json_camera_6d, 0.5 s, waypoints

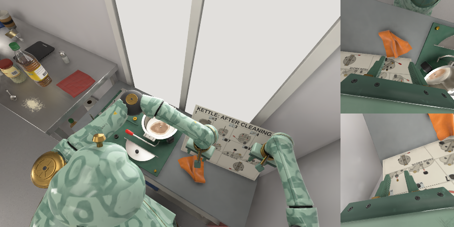R 392 221 805, 0 52 85, -87 -42 25, 38. L 122 193 813, -3 53 85, -87 -43 24, 64. Base. Camera 966, 2 -53 -85
{"right": {"position": [0.392, 0.221, 0.805], "rotation": [-0.492, 0.743, -0.454, -0.871, -0.422, 0.252], "gripper": 0.038}, "left": {"position": [0.122, 0.193, 0.813], "rotation": [-0.495, 0.730, -0.471, -0.868, -0.433, 0.241], "gripper": 0.064}, "base": [0.000, 0.000, 0.000]}

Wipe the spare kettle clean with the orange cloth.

{"right": {"position": [0.392, 0.221, 0.805], "rotation": [-0.492, 0.743, -0.454, -0.871, -0.422, 0.252], "gripper": 0.038}, "left": {"position": [0.116, 0.279, 0.949], "rotation": [-0.495, 0.731, -0.469, -0.869, -0.429, 0.247], "gripper": 0.064}, "base": [0.000, 0.000, 0.000]}
